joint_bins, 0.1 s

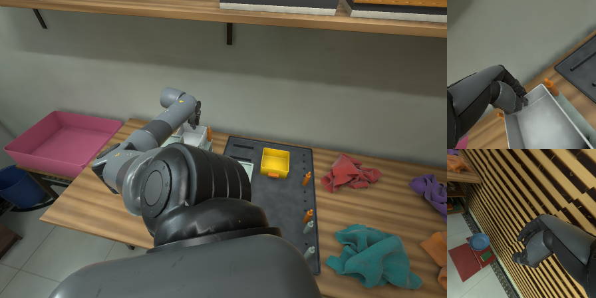R joints -29 54 46 118 76 -79 -9, 380 -562 336, 0 3 -100, 100 6 0, 28, tips 17 24 124, 25 69 125, 6 68 125, -13 41 67. L joints -42 41 50 76 55 -46 7, 64 835 148, 1 1 -100, -44 -90 -1, 0, tips 18 -38 123, 24 -51 125, 6 -51 124, -14 -43 56. Torso joints 752. Base. Head 80 45. Camera 64 80 750, 12 69 -71, 99 -17 0

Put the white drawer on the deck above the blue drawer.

128 128 128 128 128 128 128 73 128 128 128 128 128 128 128 128 128 128 128 128 130 128 126 125 128 130 127 0 128 128 128 128 128 128 128 128 128 128 128 128 128 128 128 128 128 128
